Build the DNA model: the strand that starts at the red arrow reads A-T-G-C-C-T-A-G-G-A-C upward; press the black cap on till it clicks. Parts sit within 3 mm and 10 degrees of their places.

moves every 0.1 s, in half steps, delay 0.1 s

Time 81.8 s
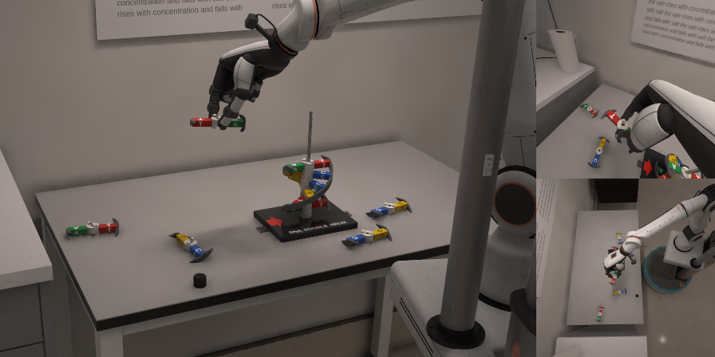C522 R479625633466591476443500582009t521544676i523586678m509564589r486560580l469560572e594539554

R559462539500466500500
R567464542502462501500
R568466543502462501500
R569474541500460500500
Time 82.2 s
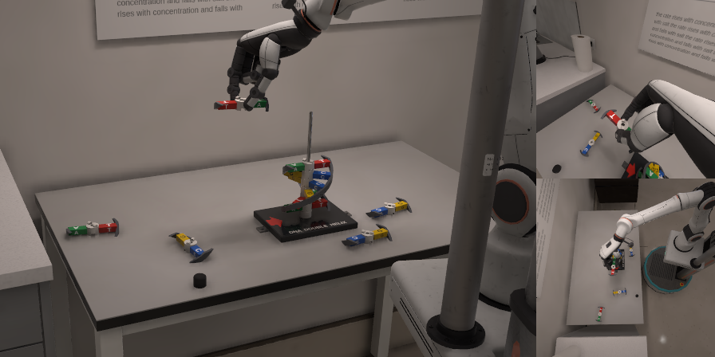C522 R492618642473591469423499564009t521544676i523586678m509564589r486560580l469560572e595540560

R569482541498460499500
R568492538498460499500
R568500534498460499500
R565508530498462499500t503515496
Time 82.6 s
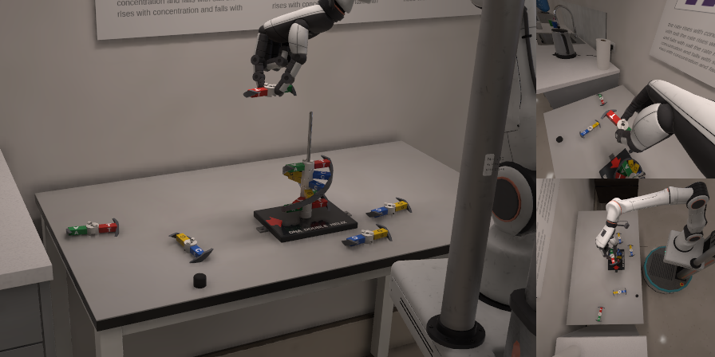C522 R507615650483591462408499539009t521544676i523586678m509564589r486560580l469560572e594545573

R564516529499462497500
R561524526499462497500
R552528520499466497500
R543528516499472497500
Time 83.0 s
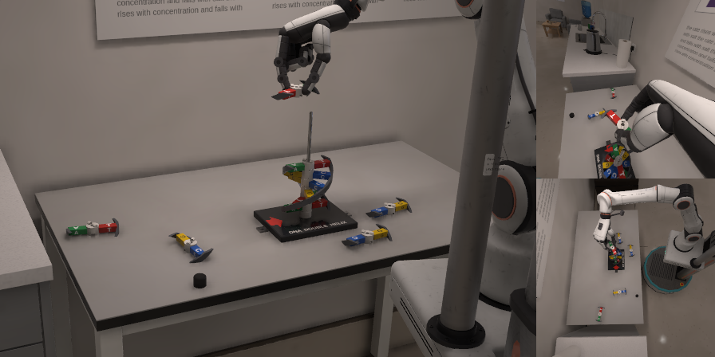C522 R519619656492591459401499516009t522544676i523586678m509564589r486560580l469560572e593552586

R531524510499480497500
R520518505497488497500
R509510500499494497500
R503504497
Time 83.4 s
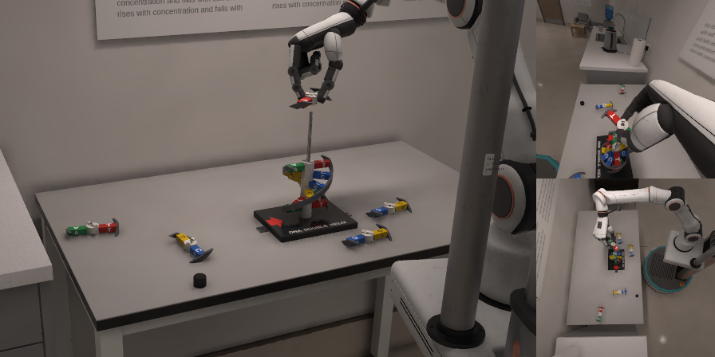C522 R524623658498591458400500503009t522544676i523586678m509564589r486560580l469560572e592556592

hold
hold
R503498499500498500500
hold
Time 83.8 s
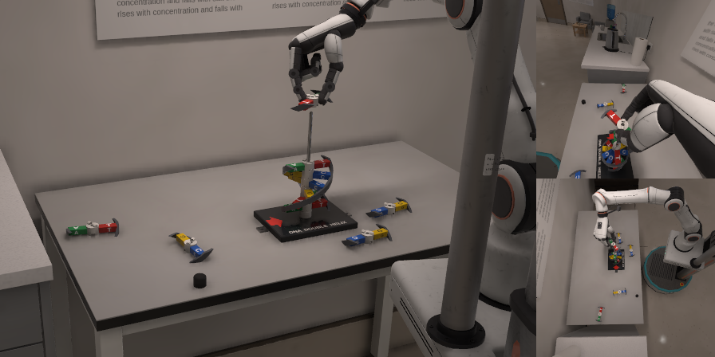C522 R524623658499591458400500502009t522544676i523586678m509564589r486560580l469560572e592556592

hold
R502498496
hold
R501500498
R501504498500502500500
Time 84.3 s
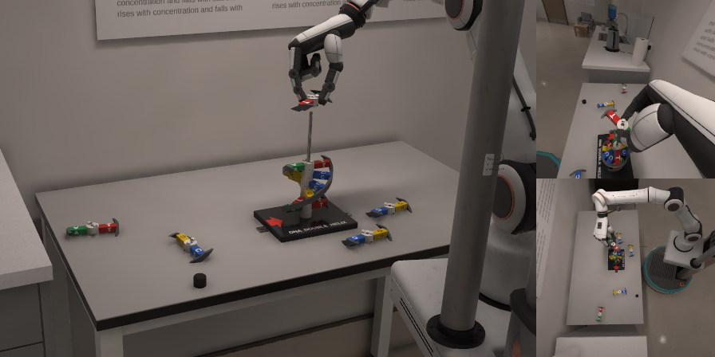C522 R524624658499591458400500502009t522544676i523586678m509564589r486560580l469560572e592556592

R501506498500504500500
R503508499
R503508499
R503510499
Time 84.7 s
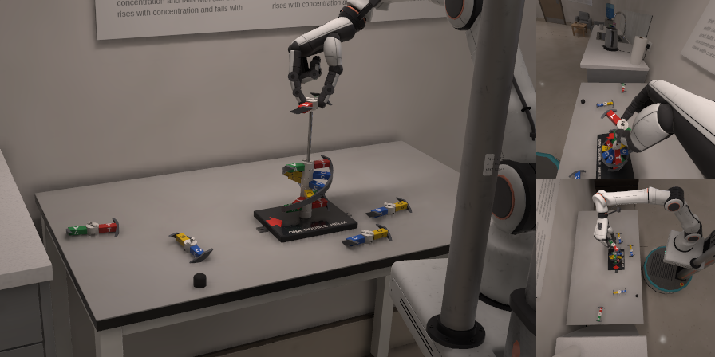C522 R524626658499591458400500503009t522544676i523586678m509564589r486560580l469560572e592556592

R503510499
R503510499
R501508498
R501508498
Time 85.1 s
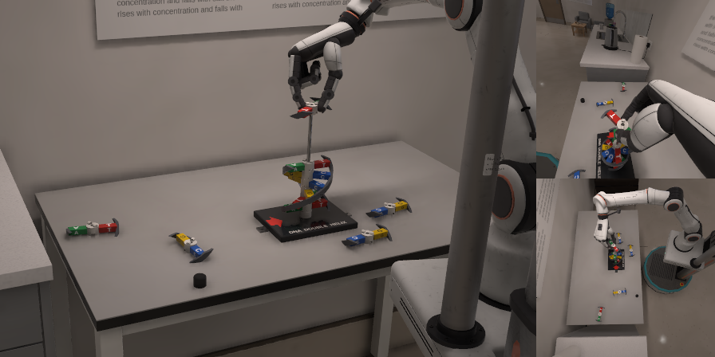C522 R524628659499591458400500503009t522544676i523586678m509564589r486560580l469560572e592557592

hold
R503500497
hold
hold
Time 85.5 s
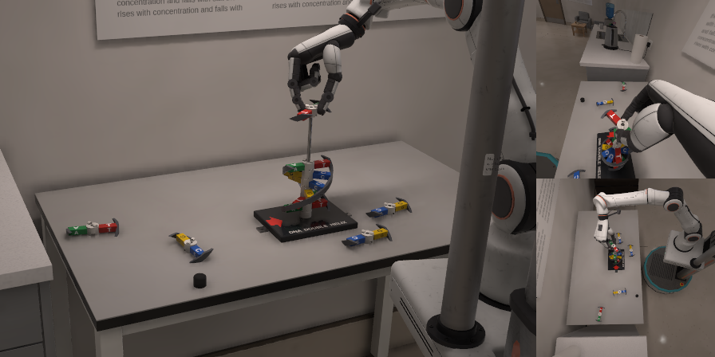C522 R524629658499591458400500503009t522544676i523586678m509564589r486560580l469560572e592557592

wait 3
R502498496
hold
hold
R503520499
R503548499
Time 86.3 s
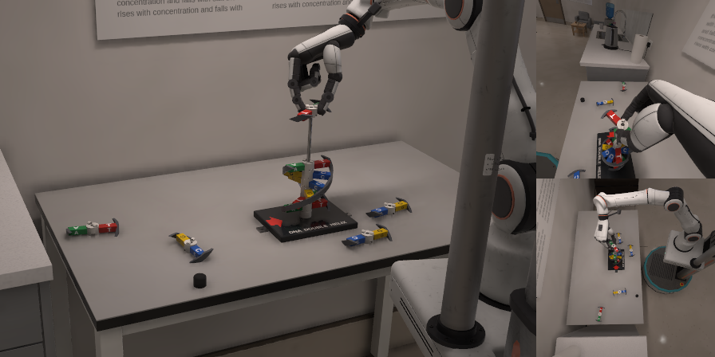C522 R524630658498591458400500503009t522544676i523586678m509564589r486560580l469560572e592557592

R501576498
R501586498500502500500
R502580496
R503566497
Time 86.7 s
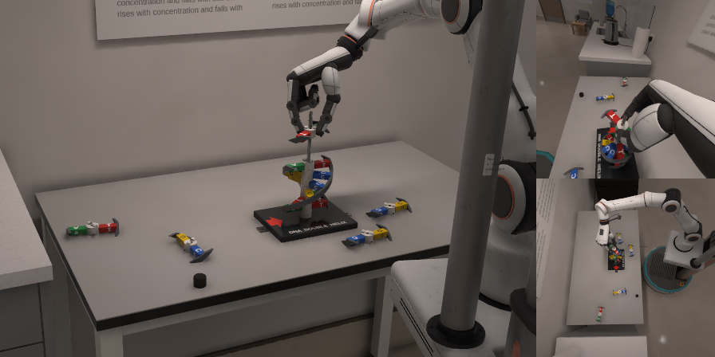C522 R524647658499590457400501504009t522544676i523586678m509564589r486560580l469560572e591560596

R502544496
R502530496
R502514496
R503508497
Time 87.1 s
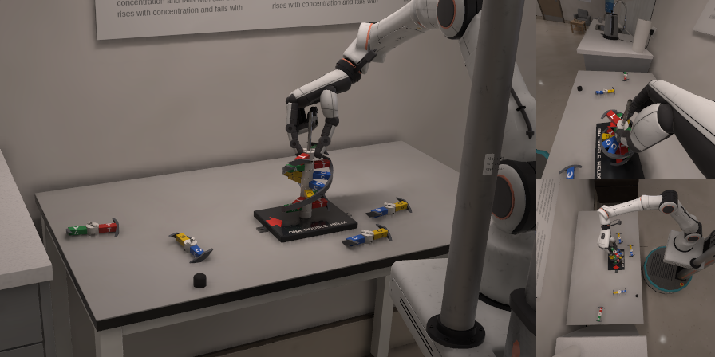C522 R524656658499590457400500504009t522544676i523586678m509564589r486560580l469560572e590562597

hold
R501500498
hold
hold
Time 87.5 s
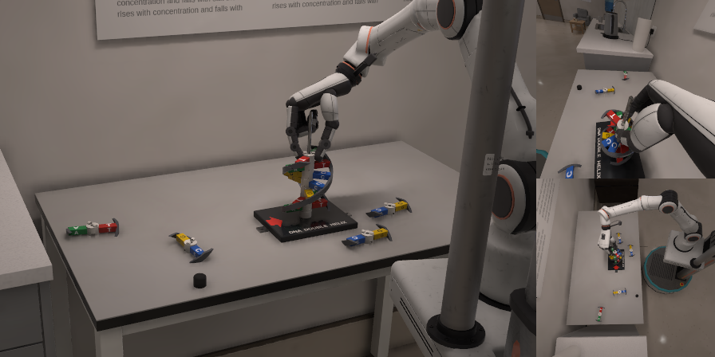C522 R524657658499591458400500504009t522544676i523586678m509564589r486560580l469560572e590562598

Rt501512497i501490497
R502496496t500504499i500496499
Rt500499500i500501500
R501494498t500498500i500501500
R503488499t501498500i500501500
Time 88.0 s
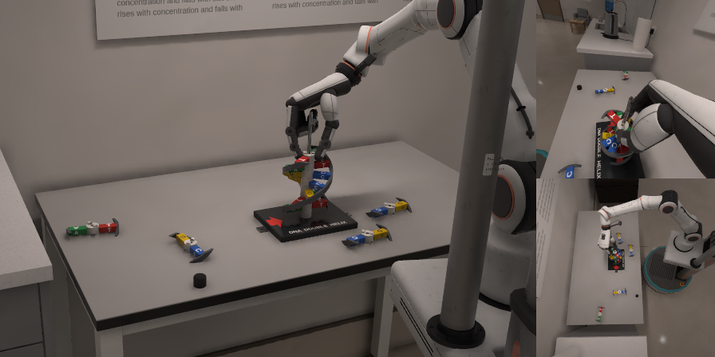C522 R524657658499591458400500504012t521542676i522588678m509564589r486560580l469560572e590562597

R502478501t501498500i500502500
R504466506500504500500t501495500i500507500m500499502r500499502l500499502
R506456511500508500500t500490500i500512500m500500503r500498506
R509450518499512502500t499485500i499516500m500498510r500498505l501497507
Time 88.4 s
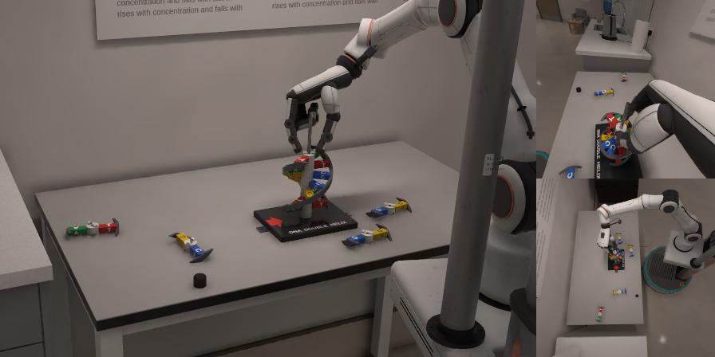C522 R524650659497591458400500507021t522537676i522595678m509563591r486559582l468559574e591560596

R516448527499516502500t499487500i499514500m500500508r500498509l502496506
R533456537500524500500i499509500m500500509l501498507
R551464546500532500500m500500507r500499506l501499506
R571492542500534500500m500499506l500501504
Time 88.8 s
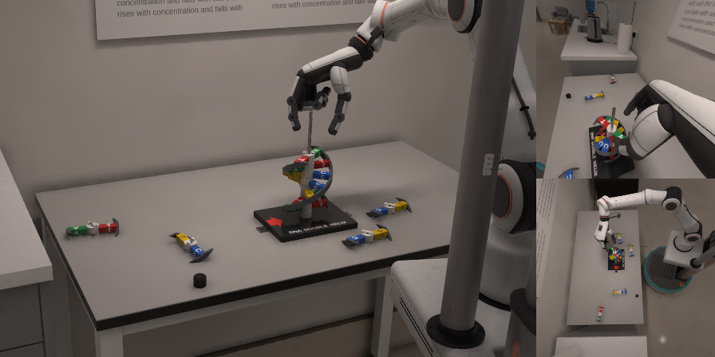C522 R532641669488590459404500528040t521524676i521609678m509562603r486557592l470555583e596557594

R586522533502532501500r500500503l501500503
R590546524502530501500
R586558514500530500500
R581568507501530498500
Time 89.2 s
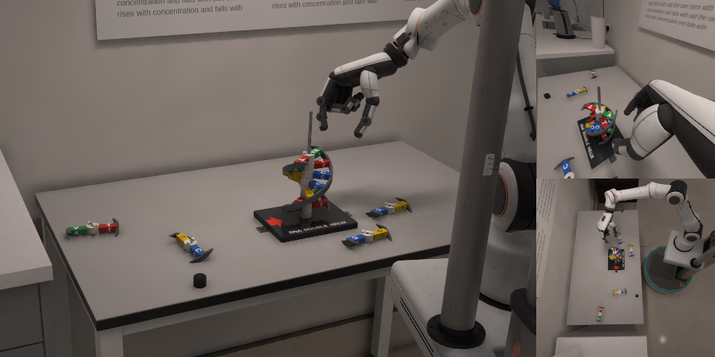C522 R550651675478590463413500550040t521524676i521609678m509562605r486557594l470555585e604554592

R574572501501528498500
R572576498501530498500
R568578496501530498500
R569580494501530498500
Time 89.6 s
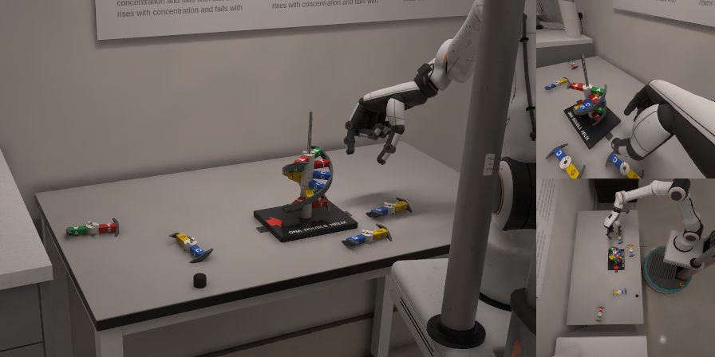C522 R563666675471590467425500566040t521524676i521609678m509562605r486557594l470555585e610553591

R562578494503528499500
R554572492503524497500
R545564492502520496500
R529548496501514498500
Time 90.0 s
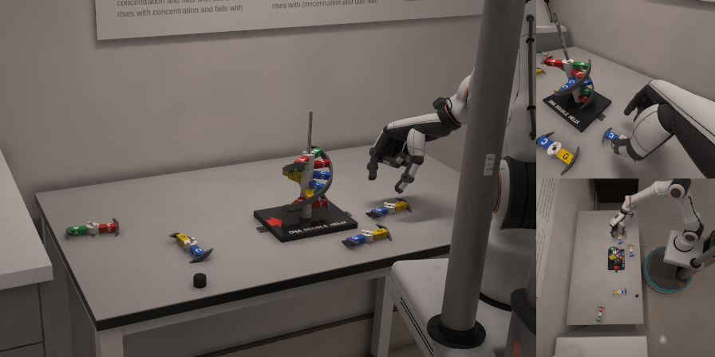C522 R575682674466590474438500579040t521524676i521609678m509562605r486557594l470555585e615555593

R515532496501508498500
R505514498
hold
hold
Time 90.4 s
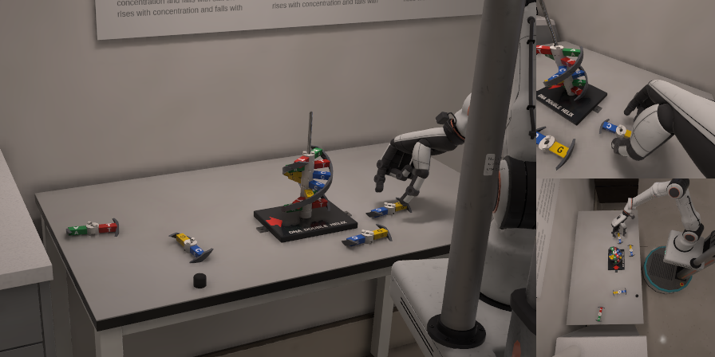C522 R577686674465590475441500581040t521524676i521609678m509562605r486557594l470555585e616556594

hold
hold
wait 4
R499510497t500506500i500494500
R500520496t500512500i500488500
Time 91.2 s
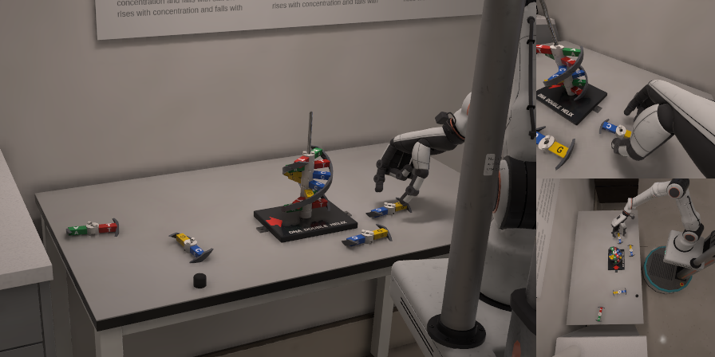C522 R577686674466591475441500581040t521524676i521609678m509562605r486557594l470555585e616556594

R500530496t500513500i500488500
R501530498t500511500i500487500
R501528498t500510500i501487500
R501518498t500509500i501487500
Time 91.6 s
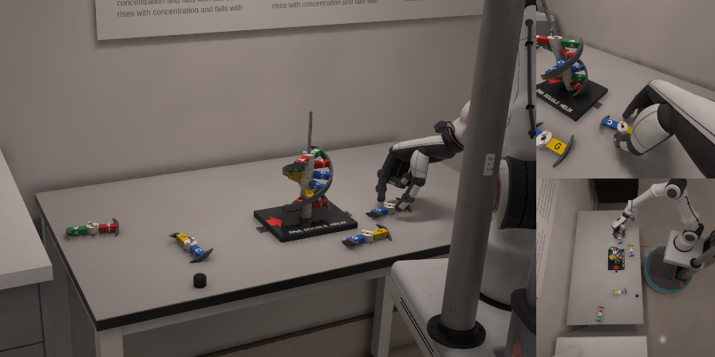C522 R576693674466591475441500581018t521538676i521594678m509562605r486557594l470555585e616560598

R501508498t500509500i500493500
Rt500501500i500497499
Rt500506498i501491497m500500497r500500497l500500497
Rt501512496i502485495m500499495r500500496l500500496
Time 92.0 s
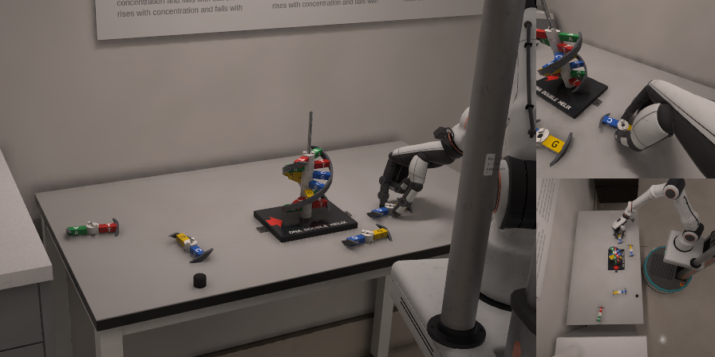C522 R577695674466591475441500581011t521542677i522587679m509562605r486557594l470555585e616560599

Rt501515495i502484495m500500495r500500496l501500496
Rt501517495i503483495m500500495r500500496l501501496
R501496498m500500496r500500496l501501496
R498482499m500500496r500500496
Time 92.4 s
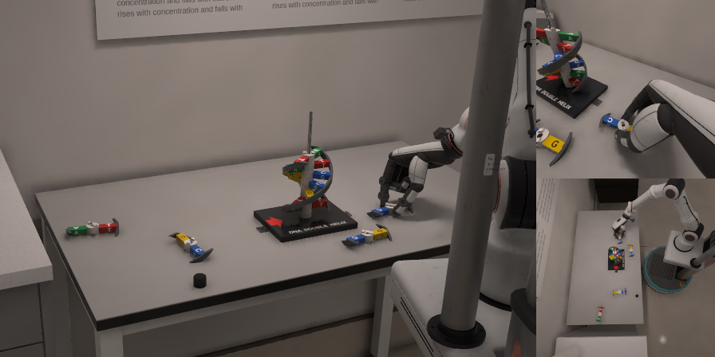C522 R576695674466591475441500581009t522543676i522586678m509562599r486557588l470556579e616560598

R496466498500498500500m500500496r500501496l500501497
R489446495500490500500m500500496r500501496l500501497
R480428495500484500500m500500496r499501496l500501497
R469414495500476500500m500500496r499501497l500501497
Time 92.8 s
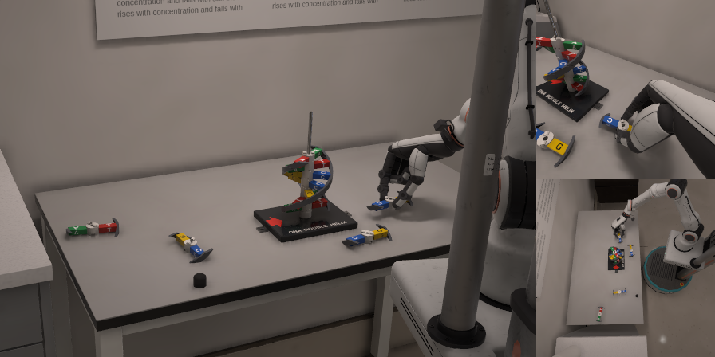C522 R575687673467591474438500578009t522543676i523586678m509562594r486558583l470558575e615556594

R461406493500470500500
R456404491500466500500m500501497r500502498l500501498
R452406489497464501500
R450406490497462501500
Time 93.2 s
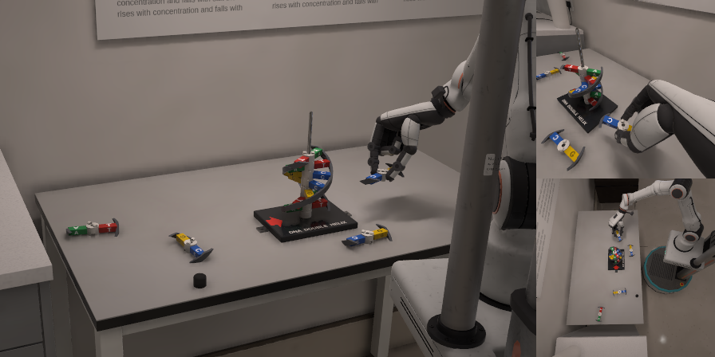C522 R566664671475591467420500560010t522543676i523586678m510563589r486559580l469559572e611552589

R448412489497464501500m500501499r499502499
R444408487499464502500
R442408486499464502500
R440412487497464501500
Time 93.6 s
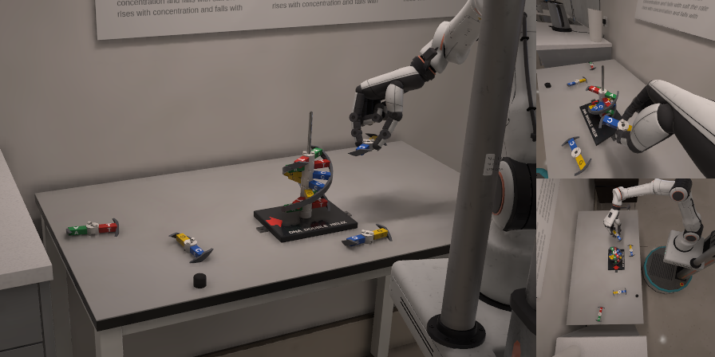C522 R556647669484591462408500540010t522543676i523586678m510564589r485561579l469559572e606552589

R437414488497464501500
R433418487497466501500
R431420483497468501500
R424432478499466502500
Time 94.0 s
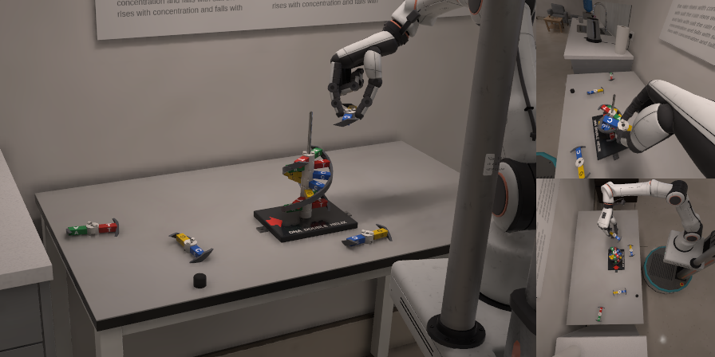C522 R543629667495591459401501515010t522543676i523586678m510564589r485561579l469559572e599556593

R422446473499466502500
R430474470497470501500
R444498468497474501500
R464514472497482501500
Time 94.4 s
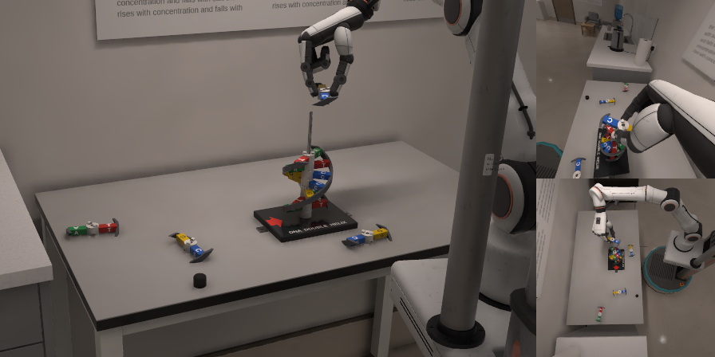C522 R528620661504591459400501491010t522543676i523586678m510564589r485561579l469559572e590562597

R482516483497490501500
R494512493499496502500
hold
R503498497
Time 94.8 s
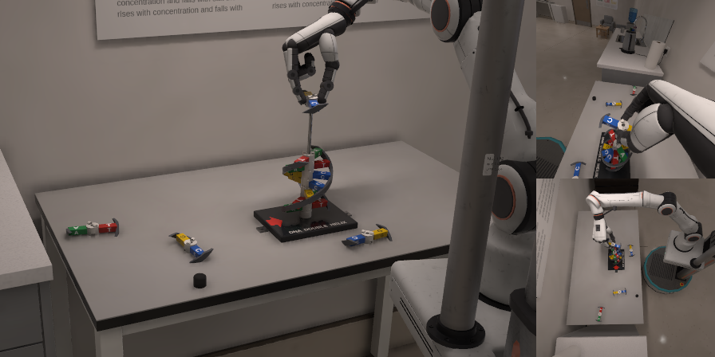C522 R524624658507591458401500484010t522543676i523586678m510564589r485561579l469559572e588563598

hold
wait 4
R503498497
hold
hold
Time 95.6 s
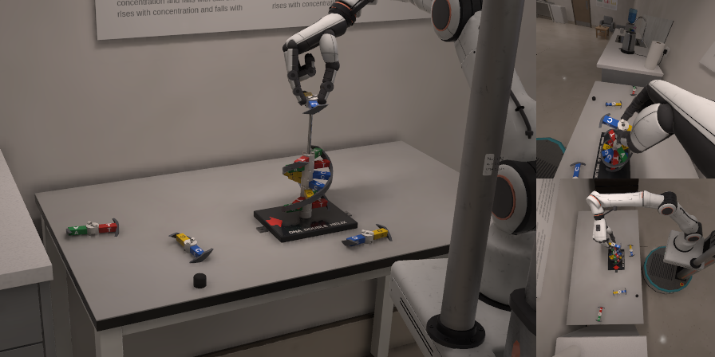C522 R524624658507591458401500484010t522543676i523586678m510564589r485561579l469559572e588563598

hold
R503500499
R503504499
R503508497500498500500
R503510497
R503510499
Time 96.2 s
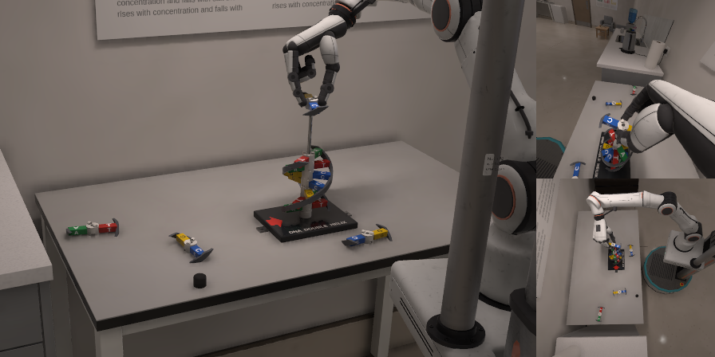C522 R524625658507591458401500483010t522543676i523586678m510564589r485561579l469559572e588563598

R503508499
R501508498
R501508498
R503508497
